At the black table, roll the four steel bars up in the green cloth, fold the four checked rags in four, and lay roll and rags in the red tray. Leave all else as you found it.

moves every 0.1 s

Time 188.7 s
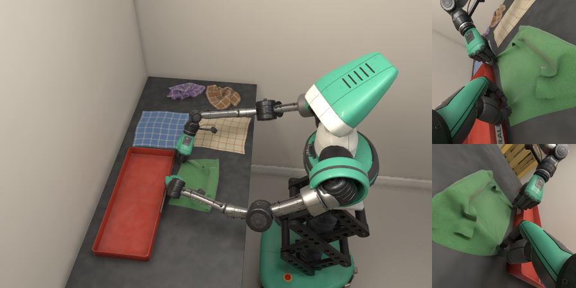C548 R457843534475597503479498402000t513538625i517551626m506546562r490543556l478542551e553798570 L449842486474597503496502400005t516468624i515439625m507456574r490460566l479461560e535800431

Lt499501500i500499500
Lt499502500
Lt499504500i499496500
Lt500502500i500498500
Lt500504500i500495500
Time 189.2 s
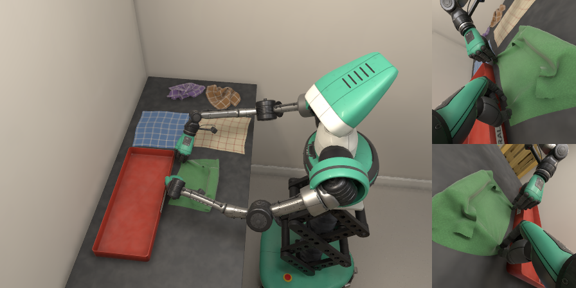C548 R457843534475597503479498402000t513538625i517551626m506546562r490543556l478542551e553798570 L449842486474597503496502400010t515471624i515436625m507456574r490460566l479461560e535800431

L500500499
hold
Lt500502500
Lt500504500i500497500
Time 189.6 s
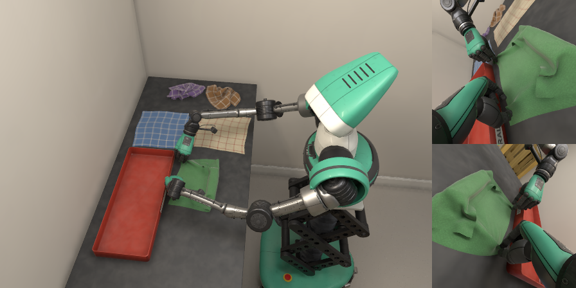C548 R457843534475597503479498402000t513538625i517551626m506546562r490543556l478542551e553798570 L449842486474597503496502400015t515474624i515432625m507456574r490460566l479461560e535800431

Lt500502500i500498500
Lt500505500i500495500
hold
hold
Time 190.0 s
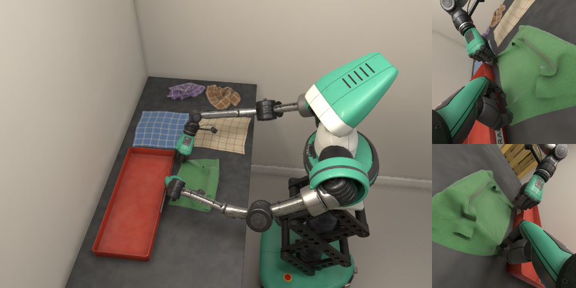C548 R457843534475597503479498402000t513538625i517551626m506546562r490543556l478542551e553798570 L449842486474597503496502400022t515479624i515427625m507456574r490460566l479461560e535800431

hold
Lt500503500i499497500
Lt500502500i499499500
Lt500505500i500495500
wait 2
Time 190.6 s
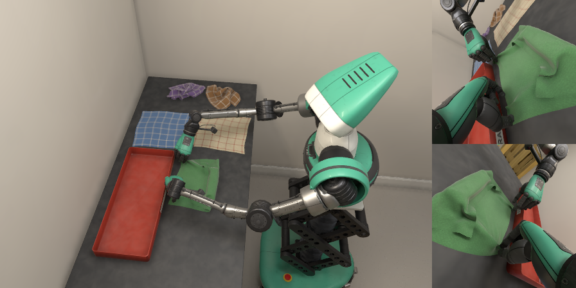C548 R457843534475597503479498402000t513538625i517551626m506546562r490543556l478542551e553798570 L449842486474597503496502400030t515484624i515421625m507456574r490460566l479461560e535800431

Li500499500
Lt500503500i500497500
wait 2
Li500500501
Lt500503500i500497500
L500499499
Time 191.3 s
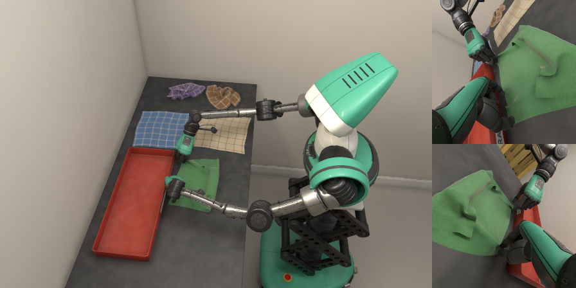C548 R457843534475597503479498402000t513538625i517551626m506546562r490543556l478542551e553798570 L449842486474597503496502400036t515488624i515418626m507456574r490460566l479461560e535800431

hold
Li500501500
Lt501502500i500499500
hold
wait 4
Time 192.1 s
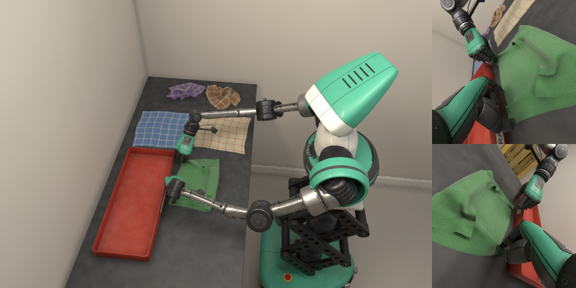C548 R457843534475597503479498402000t513538625i517551626m506546562r490543556l478542551e553798570 L449842485474597503496502400040t515491624i515415625m507456574r490460566l479461560e535800431

L500502502
L500503503
L500505505
L500506505
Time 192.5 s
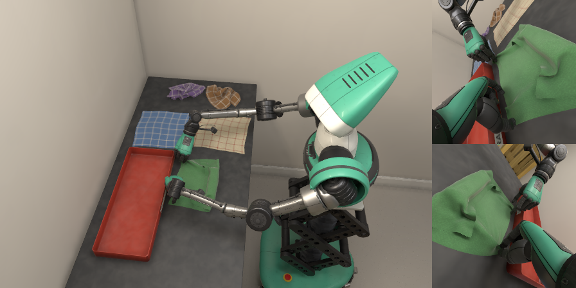C548 R457843534475597503479498402000t513538625i517551626m506546562r490543556l478542551e553798570 L449843486474597503496502400040t515491624i515415625m507456574r490460566l479461560e535800432

L500506504
L500505501
L500504500
L500503500
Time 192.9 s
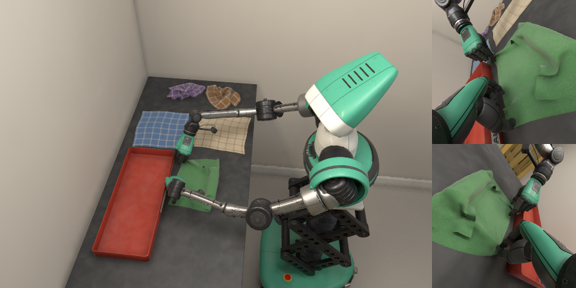C548 R457843534475597503479498402000t513538625i517551626m506546562r490543556l478542551e553798570 L449845487474597503496502400041t515492624i515415625m507456574r490460566l479461560e535800433

L500503500
Lt500500501
hold
hold
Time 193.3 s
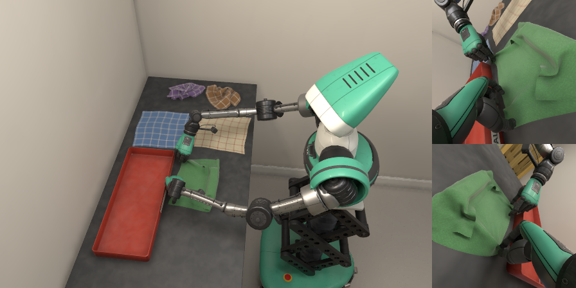C548 R457843534474597503479498402000t513538625i517551626m506546562r490543556l478542551e553798570 L449845488474596503496502400041t515492625i515415625m507456574r490460566l479461560e535800433

hold
L500503499i500502500
hold
Lt500494500i500508500m500500499r500500499l500500499
Lt501487499i501514499m500500497r500500497l501500497
Lt501484499i501515499
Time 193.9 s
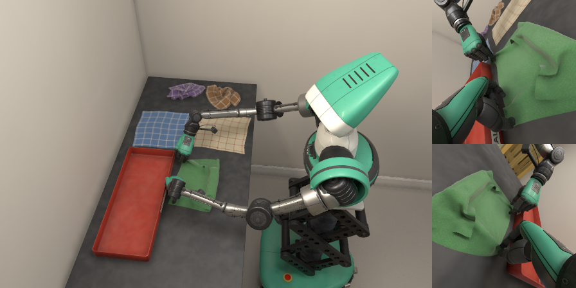C548 R457843534474597503479498402000t513538625i517551626m506546562r490543556l478542551e553798570 L449845487474596502496501400030t514487624i516427625m507456572r490460564l479461558e535800433

Lt501498500i500495501m499500500r500500499l501500500
Lt501503500i499489501m500500502r500500502l500500502
Lt501506500m500500502
Lt501505500r500500502
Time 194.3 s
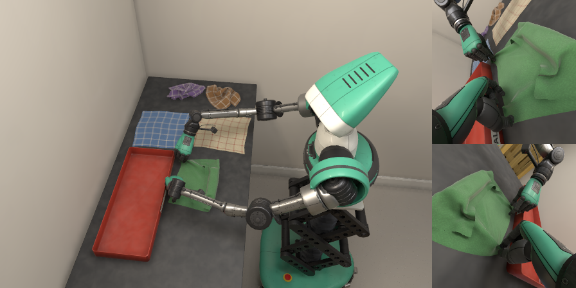C548 R457843534474597503479498402000t513538625i517551626m506546562r490543556l478542551e553798570 L449845488474596503496502400032t514485624i515419626m506456574r490460565l479461559e535800433

Lt502505501
Lt502502501i500501500
Lt501501501i500502500
Lt501500500i500501500
Lt501499500i500501500
Lt502493499i501508499m500500499r500500499l500500499
Lt502485498i502515498m500500497r500500497l500500498
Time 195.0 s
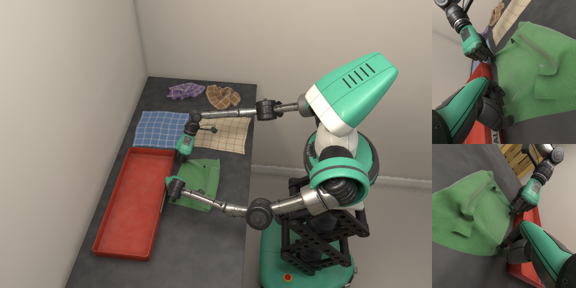C548 R457843534474597503479498402000t513538625i517551626m506546562r490543556l478542551e553798570 L449845487474596503496502400030t514484624i515422625m506456574r490460566l479461559e535800433

Lt502480497i502518497l501500497
Lt501501501i499497501m500500499r500500499l501500500
Lm500500502r500500502l500500502
Lt501513502l500500502
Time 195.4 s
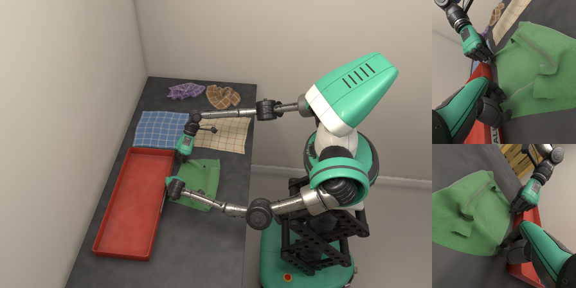C548 R457843534474597503479498402000t513538625i517551626m506546562r490543556l478542551e553798570 L449845488474596503496502400017t514475624i516429625m506457572r490460564l479461558e535800433

Lt501512501i499496500m500500502r500500502
Lt502510501i500499500l500500501
Lt502506501i500502500
Lt501499500
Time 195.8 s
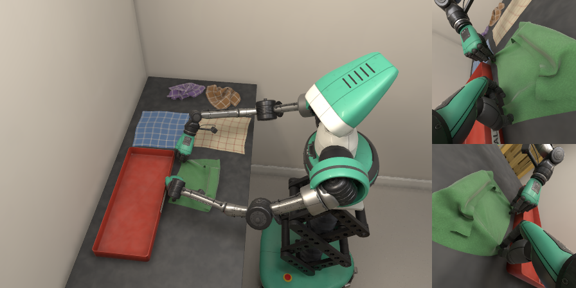C548 R457843534474597503479498402000t513538625i517551626m506546562r490543556l478542551e553798570 L449845488474596503496502400026t514482625i515426625m506457574r490460566l479461560e535800433

Lt502491499i501506499m500500499r500500499l500500499
Lt502487498i501509498m500500497r500500497l501500497
hold
Lt502484497i501511498m500500497r500500497l501499497
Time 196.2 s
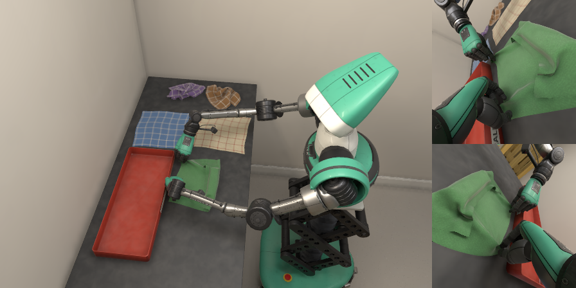C548 R457843534474597503479498402000t513538625i517551626m506546562r490543556l478542551e553798570 L449845487474596503496502400012t514473623i516434624m506457571r490460563l479461557e535800433

Li501509498m500500497r500500497
Lt502487497i501511497m500500497r500500497l500500498
Lt501494499i500505499m500500497r500500497l500500498
Lt500499501i499500501m500500497l500500498
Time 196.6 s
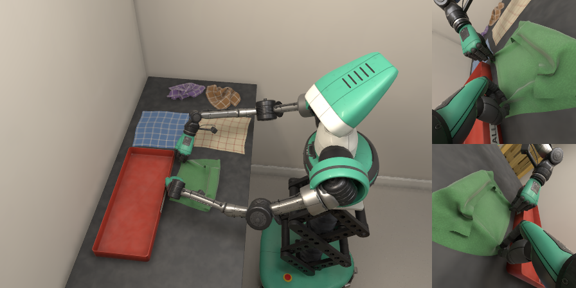C548 R457843534475597503479498402000t513538625i517551626m506546562r490543556l478542551e553798570 L449846487474597503496502400000t516460621i517445622m507457567r490460560l479461554e535800433

Lt500502501i499498501m500500497r500499497l500499498
Lt500502501i500498501m500500497l500499498
Lt500503501i500498501m500499498r500499499
Lt500499500i500502500r500498499l500499499
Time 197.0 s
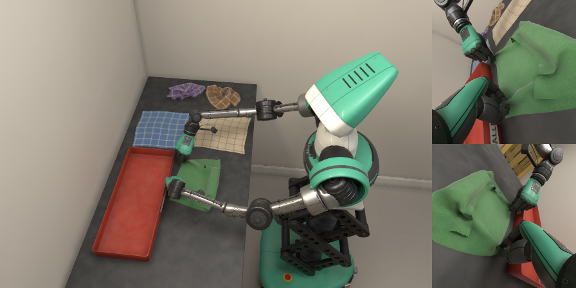C548 R457843534474597503479498402000t513538625i517551626m506546562r490543556l478542551e553798570 L449846487474597503496502400000t516460621i517443623m507456563r490459557l478459552e535800433

Lt500498500i500503500
Lt501490497i501510497
Lt502486495i503514495
Lt502481492i503519492
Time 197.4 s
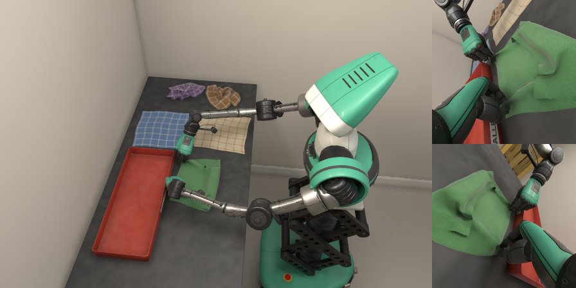C548 R457843534475597503479498402000t513538625i517551626m506546562r490543556l478542551e553798570 L449846488474596503496502400000t516459622i518445623m507456563r490458557l478459551e535800433

Lt502482492i503518492r499499499
Lt501483493i500517492
Lt501485494i496514493m500499499
Lt503489496i497512495
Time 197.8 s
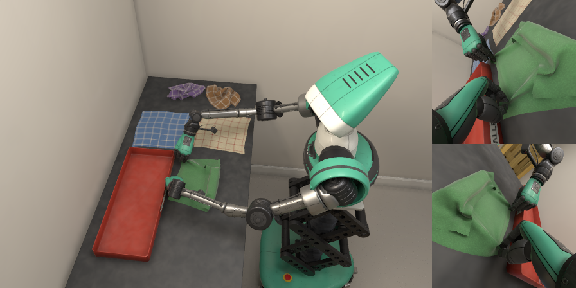C548 R457843534474597503479498402000t513538625i517551626m506546562r490543556l478542551e553798570 L449845487474597503496502400000t512457621i519446623m507455563r490457556l478459551e535800433

Lt505491497i500511496
Lt507492498i502510497
Lt506493498i501508497
Li501508497
Lt506492498i501509497
hold
hold
Lt506491497i501509496
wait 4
R500499500t503518494i503485494 L501501500
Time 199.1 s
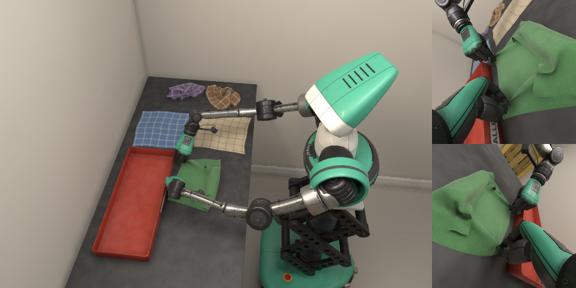C548 R457843534474597503479498402000t513538625i517551626m506546562r490543556l478542551e553798570 L449845487474597503496502400000t510458622i517446624m507455562r490457556l478459551e535800433

R501498500500500501500t503516495i502487495 L501498500
R502497500t502514495i500488495 L503494499500500501500
R503496500500500502500t502512496i498489496 L504490499500500502500
R504495499500500502500t503511496i501489496 L505487499500500502500t505495499i500506498
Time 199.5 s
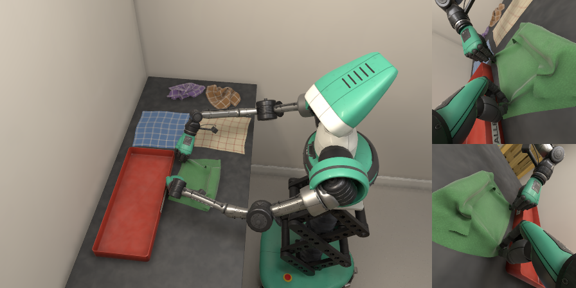C548 R458843534473596503479497402000t512540625i517552626m506546562r490543556l478542551e554799571 L450844487473596503496502400000t510458622i517446624m507455562r490457556l478459551e536802431

R506493499501500503500t503510497m500499501 L505486499501500502500t505499501i500502500m500500501
R508490499501500503500i501491497 L508485499501500503500r500500501
R511488499500500504500t503513497i501491497r500499501l501499501 L511484498501500505500i500503499m500501502r500501501l501500501
R514484498500500505500m500500501 L514482498501500506500t503496499i500504499r500501501
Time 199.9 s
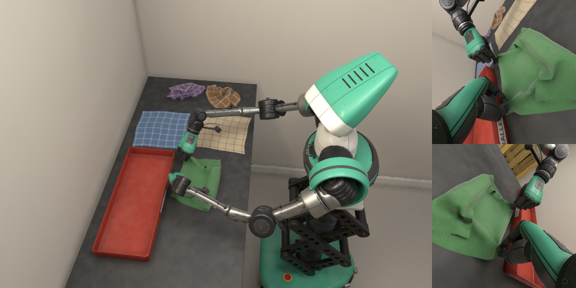C548 R460839534469595504479497402000t512539625i517551626m506545563r490543556l478542551e557801576 L453838487469595504496503400000t513459623i517445625m507455564r490457557l478459552e538805427

R517483498500500506500t504512497 L516482497501500506500
R518482497501500506500m500500501r500500501l500500501 L518482497501500505500t503494498i501506498
R518484497501500506500i502489496 L518483497500500505500t503492497i501508497m500500499r500499499l500500499
R520486497501500506500i502490497 L520486497500500506500t503490497i502509497
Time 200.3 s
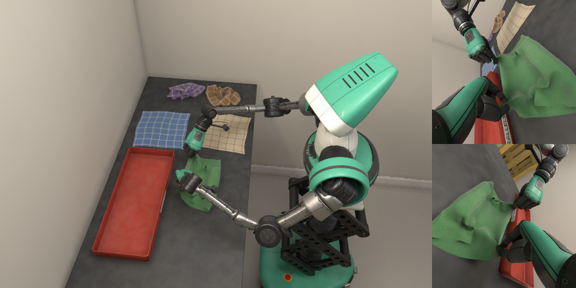C548 R467832533461592505479497402000t512540625i517552626m506545564r490542557l478541552e564804582 L459831486461592505496503400000t513459623i516445625m507456564r490458557l478459552e543809420

R521489498500500506500 L521488497501500506500t503492497i501508497m500499499
R523491498500500506500i501489496 L523491497501500506500t503493498i501506498
R524491497500499506500t503513496i501487495r500500499 L523491497501500506500t503492497i501508497r500500499
R524493496501499505500t503511497i501489496m500500499l500500499 L523493497501501506500t503490497i501509497
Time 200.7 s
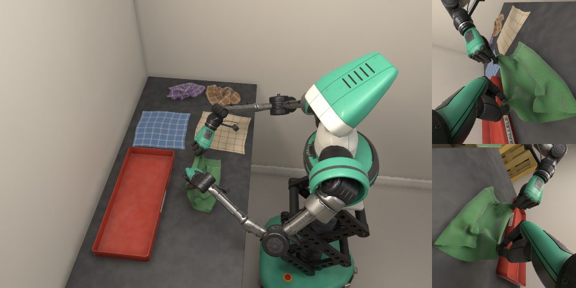C548 R475828532453588506480496402000t512540625i517553626m506545564r490542558l478541552e572806589 L468826485453588506496504400000t513460623i517445625m507455563r490457556l478459551e550813413

R522494497501500505500t504512496i502487495 L521493497501501505500t503492497i501508497m500500499
R517495498500500504500t503511497i501488496r500501499 L516495498501500503500t503493498i501506498
R511497499500500502500t503510497i501489496l501500500 L511497499500500502500t502495499i500504499m500500501
R505498499500500501500m500500501r500500501l501500501 L505499500500500501500m500501502r500500501l500500501
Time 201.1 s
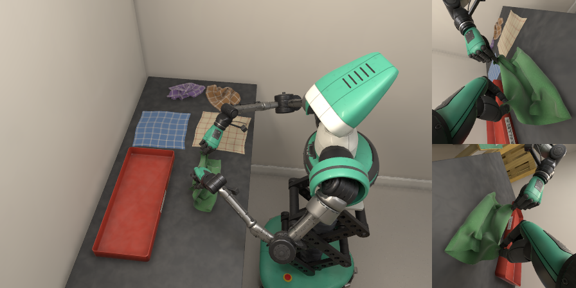C548 R482825531448585506480495402000t512540625i517552626m506545563r490543556l478541551e578807593 L474824484448585507495505400000t513460624i517445625m507455563r490457556l478459551e555816408

hold
R500500500 L500500499i501505498r500500501l501500501
Rm500500501 Lt503494498
hold
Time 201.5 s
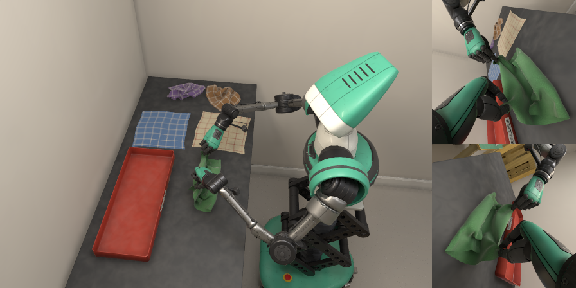C548 R483825531447585507480495402000t512539625i517551625m506545565r490543558l478541552e578807593 L475824484448585507495505400000t513459624i516445625m507456565r490457557l479459552e555816408

Lm500500501r500501501
hold
hold
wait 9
R502500500 L502500500500500501500
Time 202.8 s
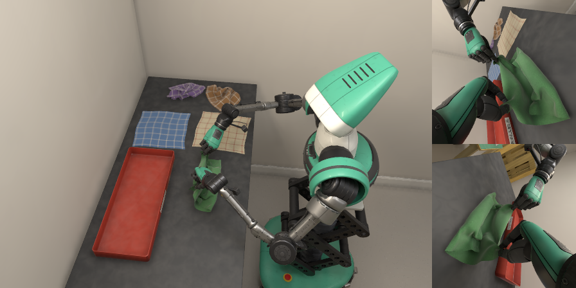C548 R483825531447585507480495402000t512539625i517551625m506545565r490543558l478541552e578807593 L475824484448585507495505400000t513459624i517445625m507456565r490458558l479459552e555816408

R505501499500500501500 L505501500
R509502499500500502500 L509502499500500502500
R514502499501500503500 L513502498500500503500
R518502498501500503500 L518502497501500504500
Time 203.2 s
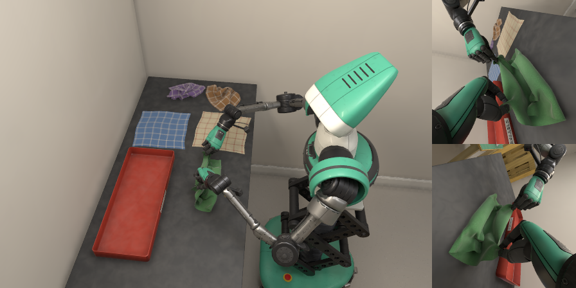C548 R486826531446584507480495402000t512539625i517551625m506545565r490543558l478541552e581808595 L478825483445584507495505400000t513459624i517445625m507456565r490458558l479459552e558817406

R520503497500500504500 L521502498501500504500
R521504497500500504500 L521503497500500504500
R521504497500500504500 L520504498500500504500
R519505498501500504500 L519506497500500503500
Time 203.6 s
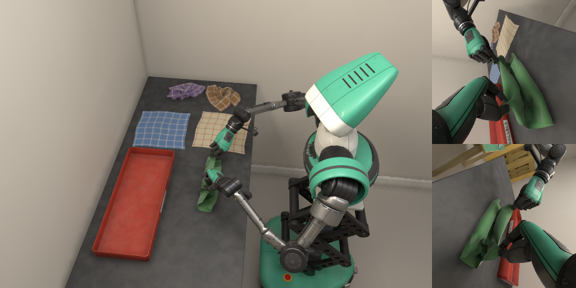C548 R493827530441581507481495402000t512539625i517551625m506545565r490543558l478541552e589809598 L485826482441581507495505400000t513459624i517445625m507456565r490458558l479459552e565819401

R518508498501500503500 L518508498501500503500
R517510498500500503500 L517509498501500503500
R516511498500500503500 L516511498500500503500
R514511498 L514512498500500503500
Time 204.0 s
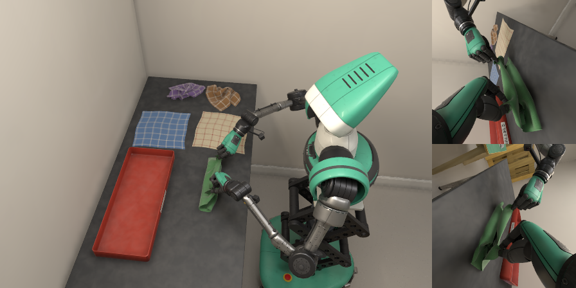C548 R500831529437577508481494402000t512539625i517551625m506545565r490543558l478541552e596809601 L493829481437578508494506400000t513459624i517445625m507456565r490458558l479459552e573820397

R514512498501500502500 L514513498
R513512498500500503500 L513512498500500502500
R513513499 L513512498500500502500
R512512499500500502500 L512512499500500502500
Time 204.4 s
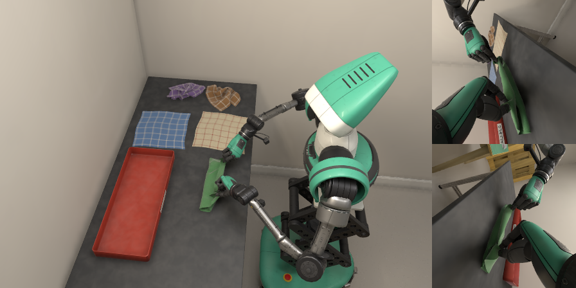C548 R505836528435575508481494402000t512539625i517551625m506545565r490543558l478541552e602809602 L498834481435576508494505400000t513459624i517445625m507456565r490458558l479459552e579821394

R511512499 L511512499500500502500
R508512499 L509512499
R507513499 L507513499
R505512499 L505512499
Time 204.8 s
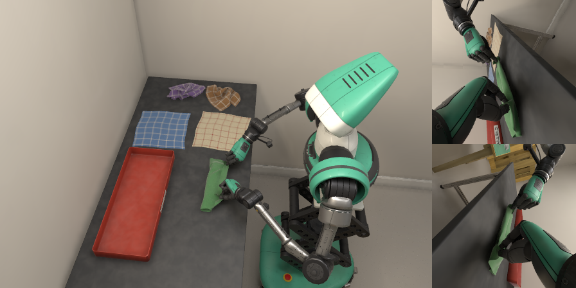C548 R509841528434575508481494402000t512539625i517551625m506545565r490543558l478541552e606809602 L501839480434574508494506400000t513459624i517445625m507456565r490458558l479459552e584821392

R505510499 L504510499
R503506500 L503506500e507502501
R502504500 L502504500e505502501
R501502500 L501502500e503501500
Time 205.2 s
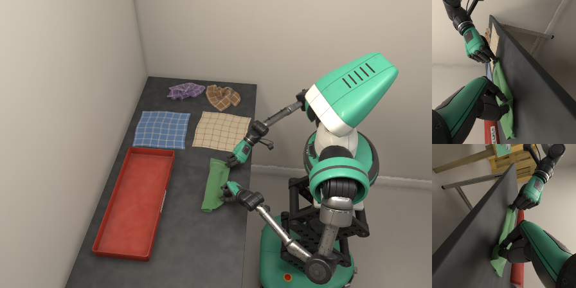C548 R510844528434575508481494402000t512539625i517551625m506545565r490543558l478541552e608809602 L503842480434574508494506400000t513459624i517445625m507456565r490458558l479459552e587821392

Le501500499
hold
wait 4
R500499500500500501500
hold
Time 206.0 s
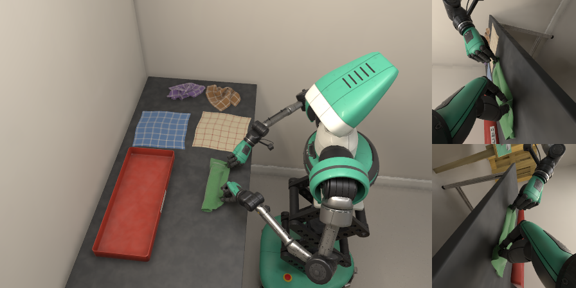C548 R510844527434574508481494402000t512539625i517551625m506545565r490543558l478541552e608809602 L503843480434574508494505400000t513459624i517445625m507456565r490458558l479459552e587821392

hold
hold
hold
hold
R500500500
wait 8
L501500500
R502501500 L503500499
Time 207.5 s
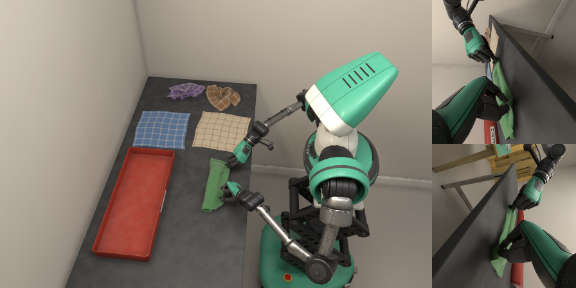C548 R510844527433574508481494402000t512539625i517551625m506545565r490543558l478541552e608809602 L503843480434574508494505400000t513459624i517445625m507456565r490458558l479459552e587821392

R505501500 L506501499
R509502499 L508502499
R511502498 L510503499
R510503498 L510502499
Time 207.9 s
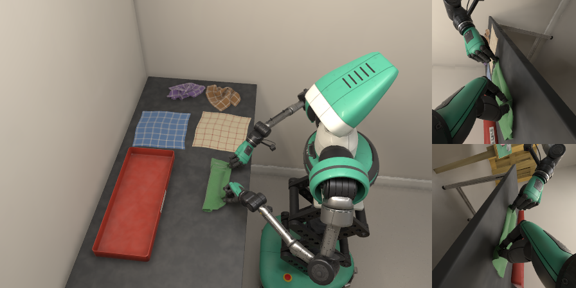C548 R513845527433574508481494402000t512539625i517551626m506545565r490543558l478541552e610809602 L506844480434574508494505400000t513459624i517445625m507456565r490458558l479459552e589821391

R508502499 L508502499
L504501499
R502500500
hold
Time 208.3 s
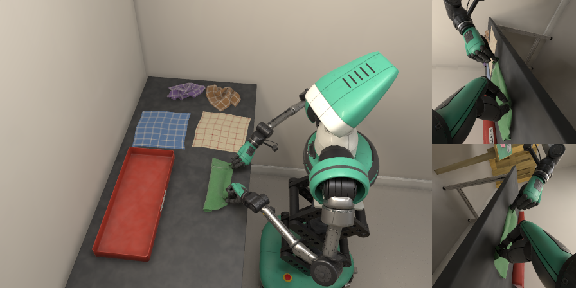C548 R515845527433574508481494402000t512539625i517551626m506545565r490543558l478541552e612809603 L508844479434574508494505400000t513459624i517445625m507456565r490458558l479459552e591820390

hold
R500500500
hold
Rt504513496i502489496 Lt503493498i501507498
Rt504519494i502484494 Lt503488496i502512496
